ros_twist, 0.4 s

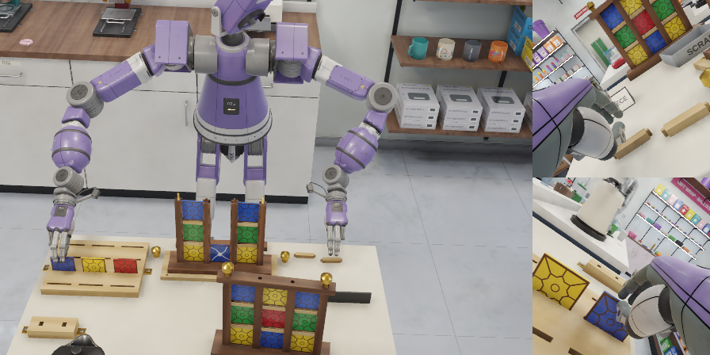R 587 -447 61, 44 0 -90, 90 0 44, 13, tips 20 63 113, 21 90 125, 4 91 125, -10 38 59. L 477 329 33, 43 0 -90, -90 0 -43, 18, tips 20 -64 111, 21 -97 126, 4 -98 125, -10 -38 59. Base. Camera 2001 85 1367, -81 2 -58, -1 100 5

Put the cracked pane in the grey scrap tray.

right_twist: {linear: {x: 0.007, y: 0.000, z: -0.030}, angular: {x: 0.00, y: 0.00, z: 0.00}}
right_gripper: {position: 0.013}
right_thumb: {thumb_x: 0.000, thumb_y: 0.000, thumb_z: 0.000}
right_index: {index_x: 0.000, index_y: 0.000, index_z: 0.000}
right_middle: {middle_x: 0.000, middle_y: 0.000, middle_z: 0.000}
right_ring: {ring_x: 0.000, ring_y: 0.000, ring_z: 0.000}
left_twist: {linear: {x: -0.019, y: -0.169, z: 0.116}, angular: {x: 0.00, y: -0.07, z: 0.00}}
left_gripper: {position: 0.018}
left_thumb: {thumb_x: 0.000, thumb_y: 0.000, thumb_z: 0.000}
left_index: {index_x: 0.000, index_y: 0.000, index_z: 0.000}
left_middle: {middle_x: 0.000, middle_y: 0.000, middle_z: 0.000}
left_ring: {ring_x: 0.000, ring_y: 0.000, ring_z: 0.000}
cmd_vel: {linear: {x: 0.000, y: 0.000}, angular: {z: 0.000}}
